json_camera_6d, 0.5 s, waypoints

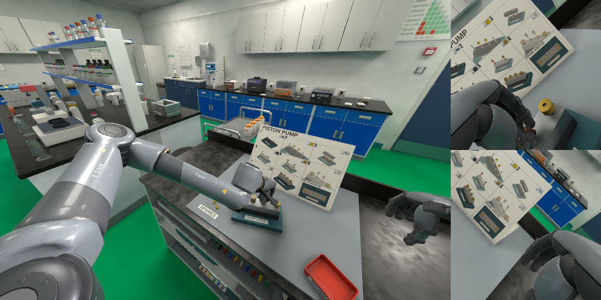R 444 190 377, 0 85 52, 40 -48 78, 57, tips 17 10 124, 27 83 125, 6 84 125, -16 84 121. L 155 196 589, 5 82 56, -67 45 -59, 3, tips 16 -37 123, 25 -59 124, 6 -53 123, -13 -40 64. Base. Camera 583, 0 -85 -52
{"right": {"position": [0.444, 0.190, 0.377], "rotation": [-0.916, -0.208, 0.342, 0.400, -0.476, 0.783], "gripper": 0.057, "thumb": [0.017, 0.010, 0.124], "index": [0.027, 0.083, 0.125], "middle": [0.006, 0.084, 0.125], "ring": [-0.016, 0.084, 0.121]}, "left": {"position": [0.155, 0.196, 0.589], "rotation": [0.740, 0.349, -0.575, -0.671, 0.445, -0.593], "gripper": 0.003, "thumb": [0.016, -0.037, 0.123], "index": [0.025, -0.059, 0.124], "middle": [0.006, -0.053, 0.123], "ring": [-0.013, -0.040, 0.064]}, "base": [0.000, 0.000, 0.000]}

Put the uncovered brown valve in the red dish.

{"right": {"position": [0.444, 0.190, 0.377], "rotation": [-0.916, -0.208, 0.342, 0.400, -0.477, 0.783], "gripper": 0.057, "thumb": [0.017, 0.010, 0.124], "index": [0.027, 0.084, 0.125], "middle": [0.006, 0.083, 0.125], "ring": [-0.016, 0.084, 0.121]}, "left": {"position": [0.164, 0.161, 0.549], "rotation": [0.673, 0.383, -0.633, -0.738, 0.412, -0.535], "gripper": 0.000, "thumb": [0.017, -0.043, 0.121], "index": [0.025, -0.054, 0.123], "middle": [0.006, -0.051, 0.123], "ring": [-0.013, -0.040, 0.059]}, "base": [0.000, 0.000, 0.000]}
